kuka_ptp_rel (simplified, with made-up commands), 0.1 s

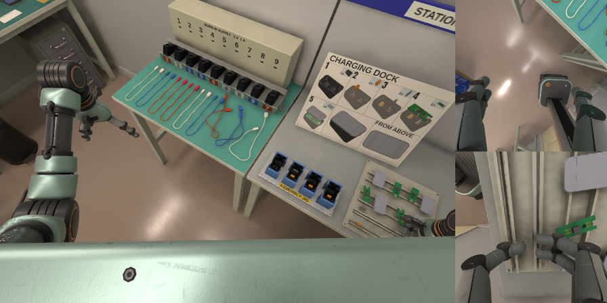R joints -33 56 73 68 -49 13, 209 -604 835, 0 0 -100, 84 -54 0, 12, tips 0 -16 130, 12 14 131, -12 13 130. L joints 21 22 93 22 -114 91, 506 359 1050, 0 0 -100, 0 -100 0, 126, tips 0 75 145, 12 -74 147, -12 -74 147. Torso joints 902. Base. Camera 117 -2 1645, 47 -1 -88, -1 -100 0

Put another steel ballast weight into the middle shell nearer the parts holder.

R: PTP_REL {A1 0.85, A2 -0.73, A3 -0.88, A4 -0.47, A5 -0.23, A6 -0.68}
R: GRIP(12.8)
